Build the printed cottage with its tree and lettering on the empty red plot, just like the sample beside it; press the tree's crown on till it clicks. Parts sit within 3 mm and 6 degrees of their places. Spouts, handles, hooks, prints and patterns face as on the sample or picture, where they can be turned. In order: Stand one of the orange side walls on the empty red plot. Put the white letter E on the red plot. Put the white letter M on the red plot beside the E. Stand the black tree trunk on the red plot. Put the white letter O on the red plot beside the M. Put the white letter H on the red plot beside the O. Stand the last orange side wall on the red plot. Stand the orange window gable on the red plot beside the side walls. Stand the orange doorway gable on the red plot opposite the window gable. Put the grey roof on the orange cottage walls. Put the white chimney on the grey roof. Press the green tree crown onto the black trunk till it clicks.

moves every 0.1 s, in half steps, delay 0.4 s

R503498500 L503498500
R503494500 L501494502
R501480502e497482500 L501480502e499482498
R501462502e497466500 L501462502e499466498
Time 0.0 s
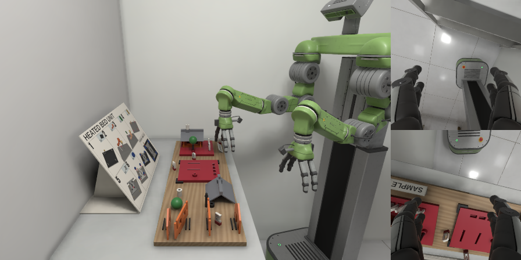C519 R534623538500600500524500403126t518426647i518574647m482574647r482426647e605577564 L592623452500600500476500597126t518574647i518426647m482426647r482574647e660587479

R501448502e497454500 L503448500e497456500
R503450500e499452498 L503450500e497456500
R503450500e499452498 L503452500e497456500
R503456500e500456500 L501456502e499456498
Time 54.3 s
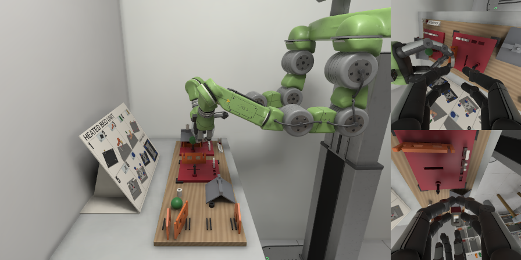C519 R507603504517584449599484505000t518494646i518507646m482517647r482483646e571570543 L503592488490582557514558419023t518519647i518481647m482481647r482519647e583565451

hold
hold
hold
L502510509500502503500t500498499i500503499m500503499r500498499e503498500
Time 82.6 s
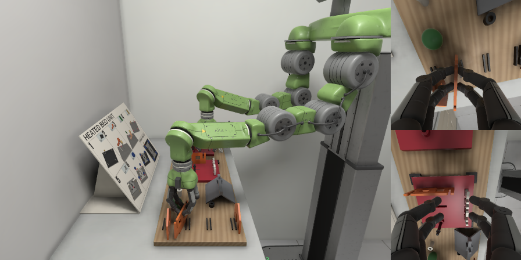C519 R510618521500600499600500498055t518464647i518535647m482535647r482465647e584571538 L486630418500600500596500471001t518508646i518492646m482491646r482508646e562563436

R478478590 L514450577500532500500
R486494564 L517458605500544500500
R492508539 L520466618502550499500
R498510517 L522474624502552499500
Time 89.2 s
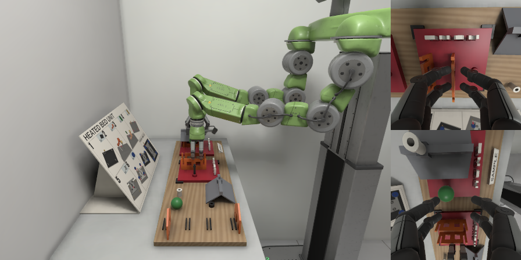C519 R500611555500600500600500498059t518462647i518537647m482538647r482462647e576564551 L499623504500600501494501400016t518516646i518484646m482484646r482516646e570564473

L473494385498552501500
L472494381498554501500
L472494381498556501500
L472494381498556501500
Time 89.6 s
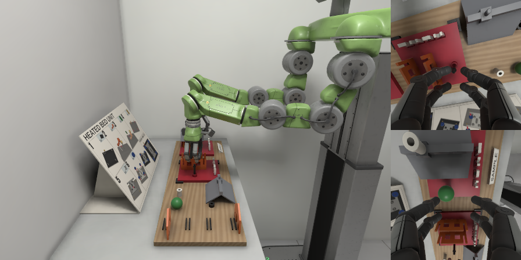C519 R500611555500600500600500498059t518462647i518537647m482538647r482462647e576564551 L494619487500600502468502405016t518516646i518483646m482484646r482516646e569564466

L470492382498556501500
L472494381498556501500
L472494381498556501500
L472494381500556503500
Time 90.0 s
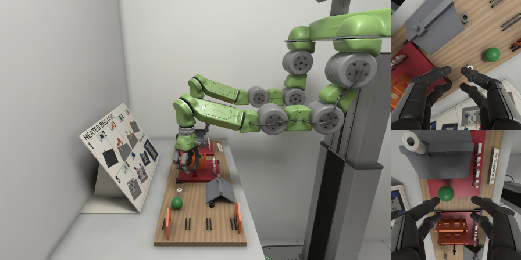C519 R500611555500600500600500498059t518462647i518537647m482538647r482462647e576564551 L488618463501600501433501425016t518516646i518483646m482484646r482516646e565565456

L470494382500556503500
L473498385498554501500
L476506400498546501500
L483514422497536502500
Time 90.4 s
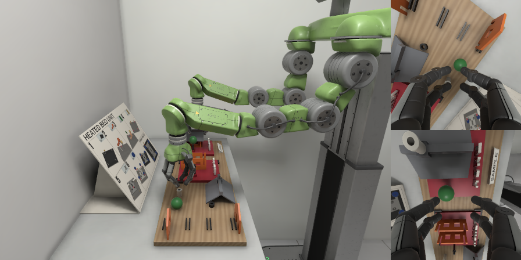C519 R500611555500600500600500498059t518462647i518537647m482538647r482462647e576564551 L481617438501600501409501458016t518516646i518483646m482484646r482516646e559564445

L490522454497522502500
L497526482498510501500
L502518499498504501500
hold
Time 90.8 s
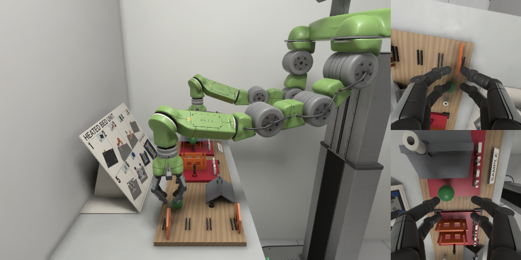C519 R500611555500600500600500498059t518462647i518537647m482538647r482462647e576564551 L476618417501600501401501489017t518516646i518483646m482484646r482516646e551558433

hold
L504498502
hold
hold
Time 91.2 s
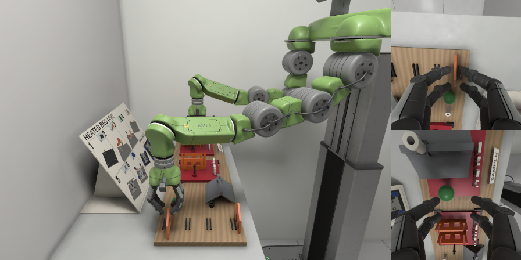C519 R500611555500600500600500498059t518462647i518537647m482538647r482462647e576564551 L474623410501600500400501500017t518516646i518483646m482484646r482516646e549557430

L504498502
L505498504
hold
hold
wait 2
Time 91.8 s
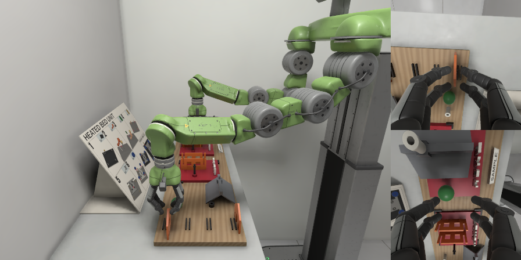C519 R500611555500600500600500498059t518462647i518537647m482538647r482462647e576564551 L474623410500600500400500500017t518516646i518483646m482484646r482516646e549557430

hold
L504498502
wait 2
L506508501
L506520501
L506524501
L504520502t500499500i500502500m500502500r500498500
L504514502t500497500i500504500m500504500r500496500
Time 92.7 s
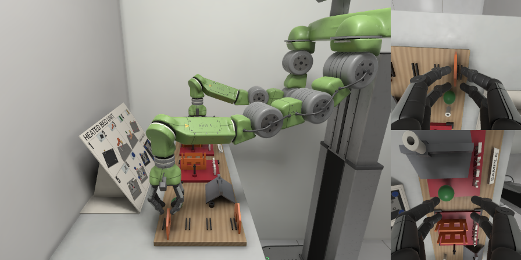C519 R500611555500600500600500498059t518462647i518537647m482538647r482462647e576564551 L474623411500600500400500500017t518516646i518483646m482484646r482516646e549558430

L504506502i500504500m500504500
Lt500497500i500504500m500504500r500496500
Lt500497500i500504500m500504500r500496500
L504498502t500497500i500504500m500504500r500496500
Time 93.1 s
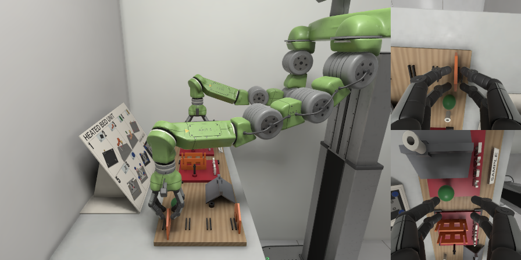C519 R500611555500600500600500498059t518462647i518537647m482538647r482462647e576564551 L475628411501600500400501500015t518515646i518484646m482485646r482516646e549559430

Lt500497500i500505500m500504500r500496500
Lt500497501i500505500m500502500r500498500
L504494502t500499500i500503499m500504499r500497499
L506480501t500494497i500510495m500511495r500489495
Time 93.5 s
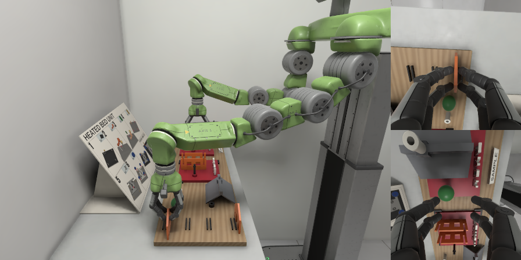C519 R500611555500600500600500498059t518462647i518537647m482538647r482462647e576564551 L474629411500600500400500500006t518511646i518489646m482489646r482511646e549559430

L505460504t500489494i500517491m500518491r500482491
L505442514t500487493i500518490m500519490r500480490
L507434532r500481491
L507440565t501489494i500517491r500482491
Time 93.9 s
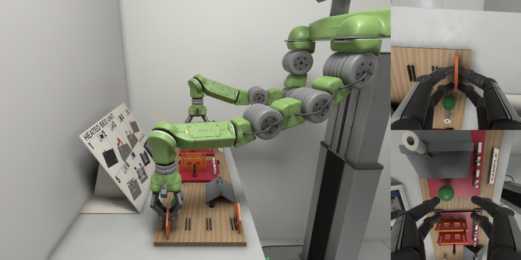C519 R500611555500600500600500498059t518462647i518537647m482538647r482462647e576564551 L475628411500600500400500500003t518510647i518491647m482491647r482510647e549559430

L510454596
L512472614
L512484622
L512490624
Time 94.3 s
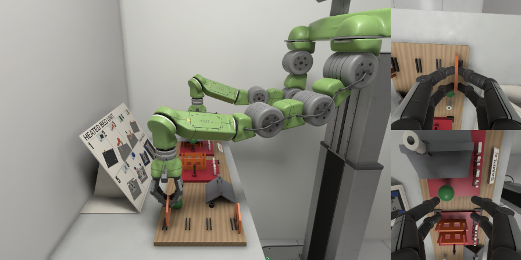C519 R500611555500600500600500498059t518462647i518537647m482538647r482462647e576564551 L475617415500600500400500500000t518509645i518492646m482492646r482508646e551558432

L512490622502502499500
L512490622
L512492622
L512492622
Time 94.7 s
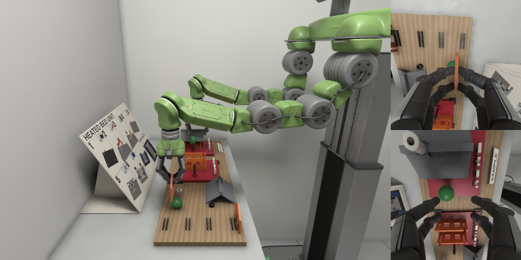C519 R500611555500600500600500498059t518462647i518537647m482538647r482462647e576564551 L477611439500600499400500500001t519509645i518492646m482492646r482508646e553559443

L514490620
L512490622
L511490620501502502500
L513490619
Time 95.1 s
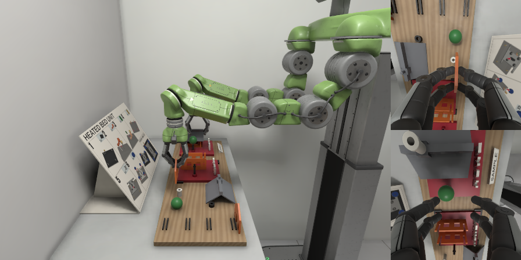C519 R500611555500600500600500498059t518462647i518537647m482538647r482462647e576564551 L479610464500600500400500501001t519509645i518492646m482492646r482508646e555558455

L513490619
L512494612
L510498596
L508506567
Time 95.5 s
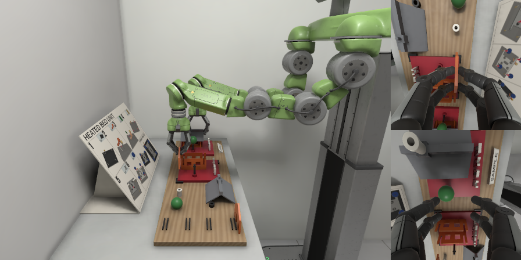C519 R500611555500600500600500498059t518462647i518537647m482538647r482462647e576564551 L480608490500600500400500501001t519509645i518492646m482492646r482508646e555555467

L508512540
L505510514
L504500502503502500500
hold
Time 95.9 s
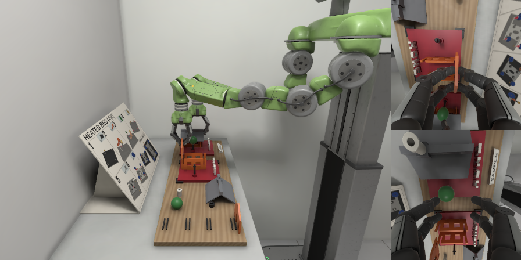C519 R500611555500600500600500498059t518462647i518537647m482538647r482462647e576564551 L482608510500600499400500501001t519509645i518492646m482492646r482508646e553549479

hold
hold
hold
L502498496
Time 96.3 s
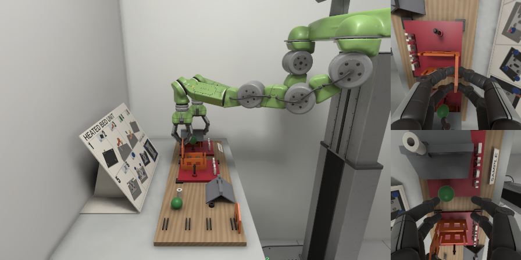C519 R500611555500600500600500498059t518462647i518537647m482538647r482462647e576564551 L482609516500600500400500502001t519509645i518492646m482492646r482508646e553548482

L504498495
L504498495
hold
hold
hold
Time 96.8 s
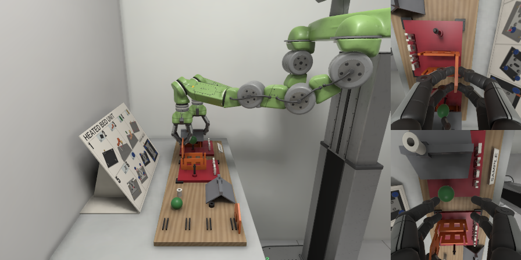C519 R500611555500600500600500498059t518462647i518537647m482538647r482462647e576564551 L482609516500600501400500502001t519509645i518492646m482492646r482508646e553548482

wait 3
L505500496500498500500t499489495i501516492m501518491r501482491
L506504495497496500500
L508508497497496500500
L506508498
L505510496
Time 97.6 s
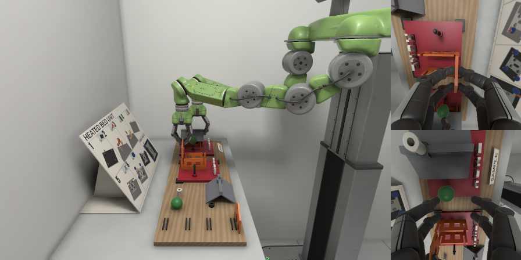C519 R500611555500600500600500498059t518462647i518537647m482538647r482462647e576564551 L482610516500600501400500502001t519509645i518492646m482492646r482508646e553548482

L503510498
L503510498
L503508498
L505510496
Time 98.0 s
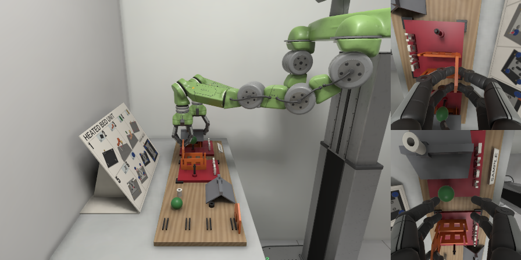C519 R500611555500600500600500498059t518462647i518537647m482538647r482462647e576564551 L483612515500600499400500500001t518509645i518492646m482492646r482508646e553549482

L503510498
L503510498
L503508498
L505510496
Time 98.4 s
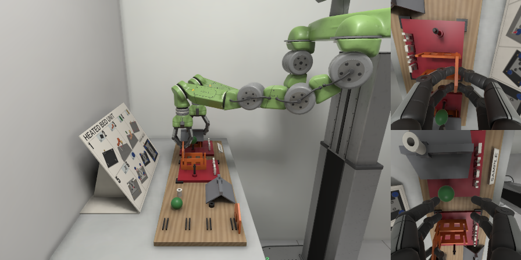C519 R500611555500600500600500498059t518462647i518537647m482538647r482462647e576564551 L483614515500600499400500500001t518509645i518492646m482492646r482508646e553550482

L505510496
L503510498
L503508498
L503508498
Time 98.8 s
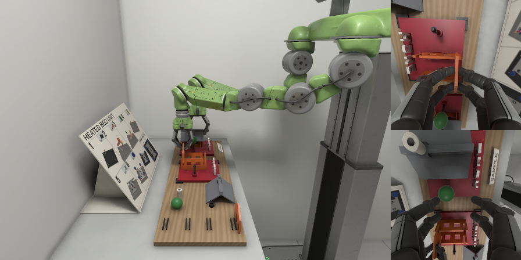C519 R500611555500600500600500498059t518462647i518537647m482538647r482462647e576564551 L483617515501600499400501500001t518509645i518492646m482492646r482508646e553551482

L503510498
L503510498
L505508496
L505508496
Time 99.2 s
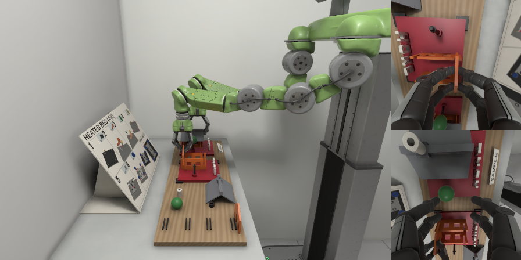C519 R500611555500600500600500498059t518462647i518537647m482538647r482462647e576564551 L483619515501600499400501500001t518509645i518492646m482492646r482508646e553551482

L503508498
L503510498
L503510498
L506510498
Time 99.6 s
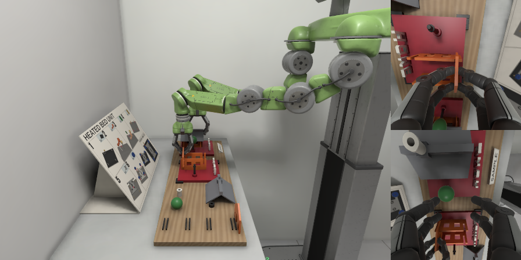C519 R500611555500600500600500498059t518462647i518537647m482538647r482462647e576564551 L483622515501600499400501500001t518509645i518492646m482492646r482508646e552552482

L505508496
L505510496
L505510496
L505508496
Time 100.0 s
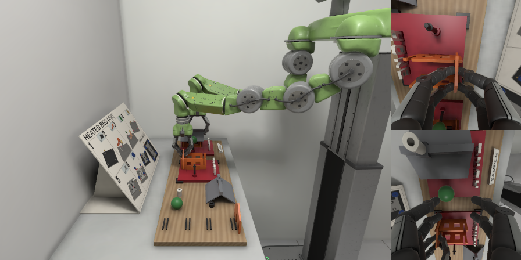C519 R500611555500600500600500498059t518462647i518537647m482538647r482462647e576564551 L483624515500600499400500500001t518509645i518492646m482492646r482508646e552553482

hold
hold
hold
hold
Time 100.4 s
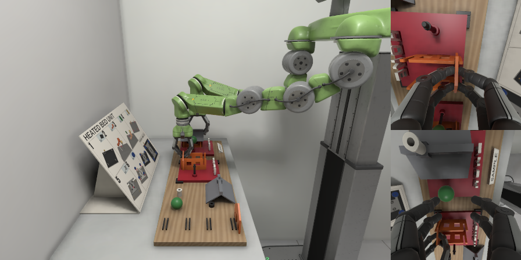C519 R500611555500600500600500498059t518462647i518537647m482538647r482462647e576564551 L483626515500600499400500500001t518509645i518492646m482492646r482508646e552553482

hold
L506504498t500491496i500512494m500514493r500486493
L506502498t500497499i500504498m500505498r500495498
Lt500501500i500499500m500499500r500501500
L505502496t500501500i500499500m500499500r500501500
Lt500502500i500499500m500499500r500502500
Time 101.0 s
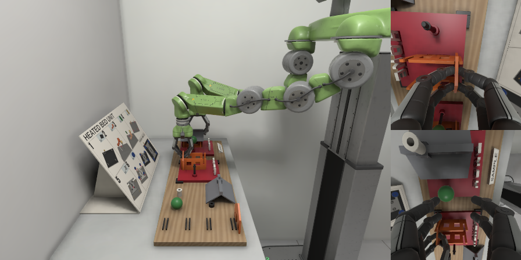C519 R500611555500600500600500498059t518462647i518537647m482538647r482462647e576564551 L483626515500600500400500500001t518509645i518492646m482492646r482508646e552553482

Lt500502500i500498500m500498500r500502500
L506496498t500504500i500496500m500496500r500504500
L503490498
L503474498i500495500m500496500r500504500
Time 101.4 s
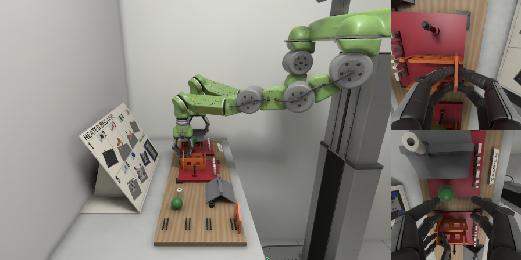C519 R500611555500600500600500498059t518462647i518537647m482538647r482462647e576564551 L483626515500600499400500500004t518511646i518491646m482490646r482510646e552553482

L506460495m500497500
L512448483t501501501
L519448468r500501501
L525460451t501501501i500499501
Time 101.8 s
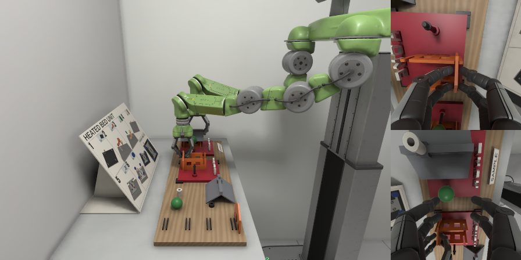C519 R500611555500600500600500498059t518462647i518537647m482538647r482462647e576564551 L483626515500600499400500500011t518514646i518488646m482487646r482513646e552553482

L533478435t500501500
L541492418
L547498406
L551502396
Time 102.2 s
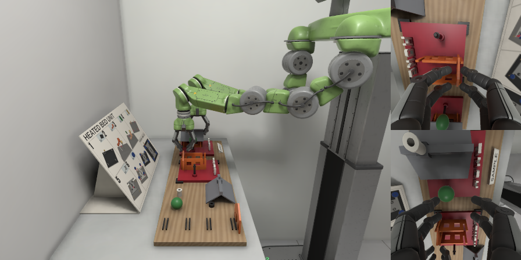C519 R500611555500600500600500498059t518462647i518537647m482538647r482462647e576564551 L485615511500600499400500500016t519516647i518484646m482484646r482516646e555554480

L555504388
L557504384
L557504384
L558504385500500497500
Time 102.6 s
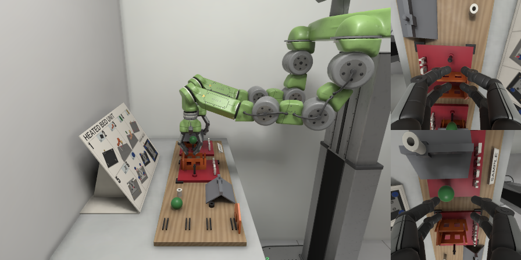C519 R500611555500600500600500498059t518462647i518537647m482538647r482462647e576564551 L493613494499600500400499500017t518517647i518483647m482484646r482516647e564561471

L557506386e552526453
L556506385e550524457
L556506385e548520461
L558504385e547508466
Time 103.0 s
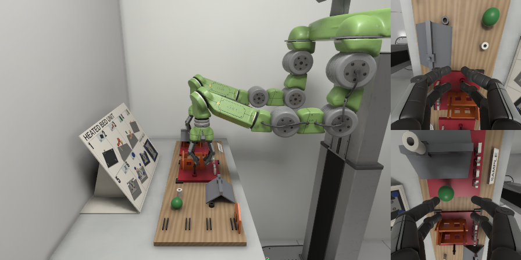C519 R500611555500600500600500498059t518462647i518537647m482538647r482462647e576564551 L504614471499600500400499500017t518517647i518483647m482484646r482516647e577568459

L558504385e545508470
L557506386e539508472
L555510390
L548516405
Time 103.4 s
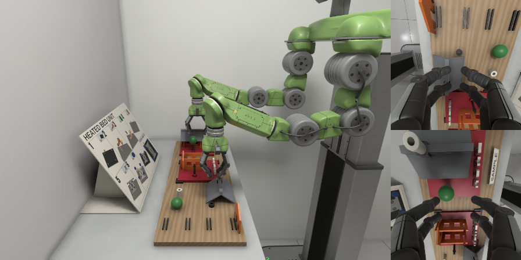C519 R500611555500600500600500498059t518462647i518537647m482538647r482462647e576564551 L515615448500600501400500500017t518517647i518483647m482484646r482516647e589573450

L539524425
L523530455
L510528480498502501500
L504518495
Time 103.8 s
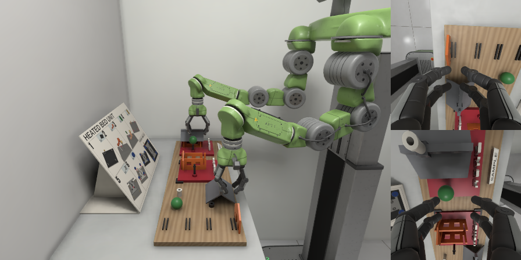C519 R500611555500600500600500498059t518462647i518537647m482538647r482462647e576564551 L525616427500600501400500500017t518517647i518483647m482484646r482516647e598575444

hold
hold
hold
hold
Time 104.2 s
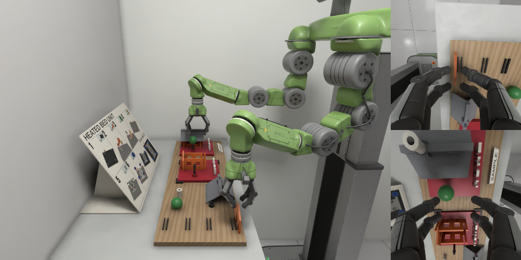C519 R500611555500600500600500498059t518462647i518537647m482538647r482462647e576564551 L531622416500600500400500501017t518517647i518483647m482484646r482516647e601579442

L503500500
L502500503
hold
hold
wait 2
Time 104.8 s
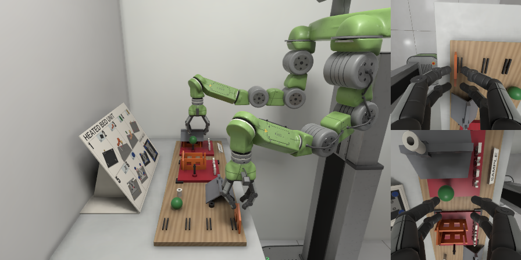C519 R500611555500600500600500498059t518462647i518537647m482538647r482462647e576564551 L531623416500600500400500501017t518517647i518483647m482484646r482516647e601580442

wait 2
L503510500500498500500
L503522500
L503526500
L503522500t500497500i500504500m500502501r500496500
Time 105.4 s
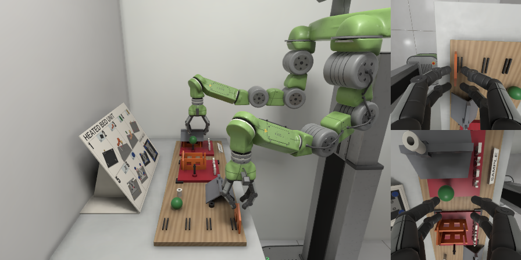C519 R500611555500600500600500498059t518462647i518537647m482538647r482462647e576564551 L531623416500600500400500501017t518517647i518483647m482484646r482516647e601580442

L503514500t500495500i500506500m500504501r500494500
L503506500m500504500
Lt500495500i500506500m500506500r500494500
L503500500t500495500i500506500m500506500r500494500
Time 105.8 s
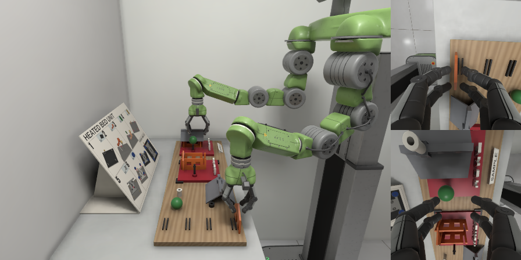C519 R500611555500600500600500498059t518462647i518537647m482538647r482462647e576564551 L531627416500600500400500500017t518517647i518483647m482484646r482516647e601582442

Lt500495500i500506500m500505500r500494500
Lt500498499i500504498m500504498r500496498
Lt500493496i500512494m500512494r500488494
L502498499t500488494i500519490m500519491r500482490
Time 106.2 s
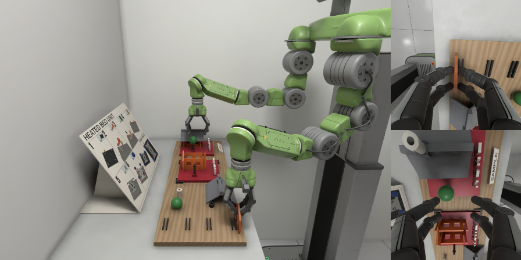C519 R500611555500600500600500498059t518462647i518537647m482538647r482462647e576564551 L531629416500600500400500500005t518511647i518490647m482489647r482510647e602583442

L502480499t500487493i500520489m500520490r500480489
L501458502
L499440508
L499432518i500519490
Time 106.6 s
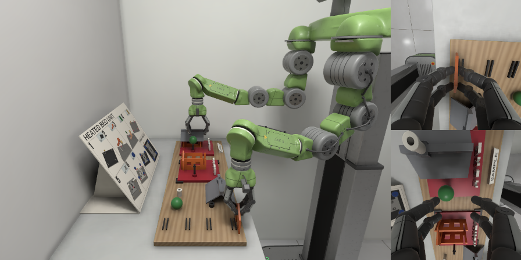C519 R500611555500600500600500498059t518462647i518537647m482538647r482462647e576564551 L531629416500600500400500500002t518509646i518492647m482491647r482508647e602583442

L491432544
L485440572
L477458598
L475478612e481484525
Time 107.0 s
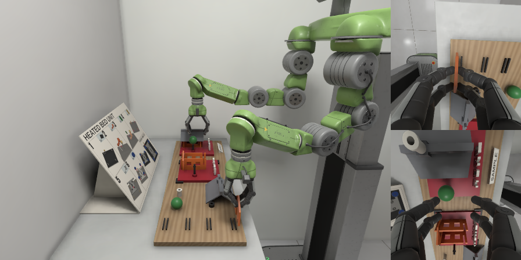C519 R500611555500600500600500498059t518462647i518537647m482538647r482462647e576564551 L530620417500600500400500500000t518509646i518492646m482491646r482507646e601579442

L473490619502502499500e477494525
L473494619e471494527
L471494617
L473496619
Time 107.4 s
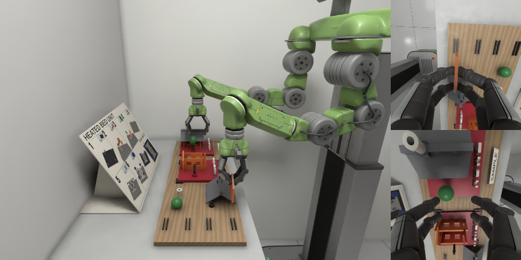C519 R500611555500600500600500498059t518462647i518537647m482538647r482462647e576564551 L527610430500600500400500500000t518509646i518492646m482491646r482507646e600571445

L473496619
L473496619
L473494619
L471494617501502502500
